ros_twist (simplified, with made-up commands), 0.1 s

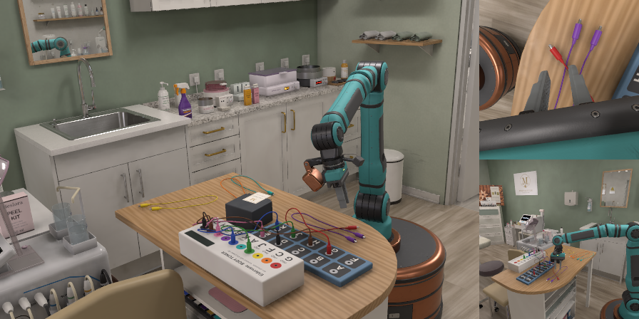R 636 236 96, -9 23 -97, 92 39 0, 28. Base. Camera 1858 1048 740, -65 -69 -32, -71 70 -6

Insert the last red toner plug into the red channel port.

twist: {linear: {x: -0.010, y: -0.005, z: -0.002}, angular: {x: 0.06, y: 0.01, z: -0.06}}
gripper: {position: 0.028}
cmd_vel: {linear: {x: 0.000, y: 0.000}, angular: {z: 0.00}}
